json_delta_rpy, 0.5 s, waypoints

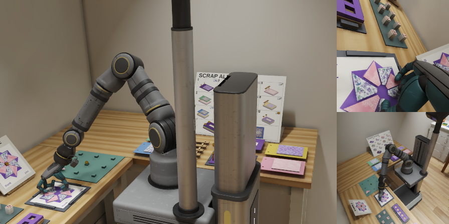R 479 82 8, -6 -4 -100, 82 57 -8, 29, tips 13 11 91, 13 68 91, 5 37 62. Base. Camera -411 1059 734, 38 -86 -34, -92 -39 -5

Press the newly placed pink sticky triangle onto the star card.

{"arm": {"position": {"x": -1.1, "y": -1.3, "z": -11.4}, "rotation": {"roll": -0.3, "pitch": 0.4, "yaw": 0.0}, "thumb": {"thumb_x": -0.5, "thumb_y": -0.1, "thumb_z": 0.0}, "middle": {"middle_x": 0.0, "middle_y": 0.1, "middle_z": -0.2}}, "base": {"forward": 0.1, "left": 0.0, "turn_left": 0.0}}
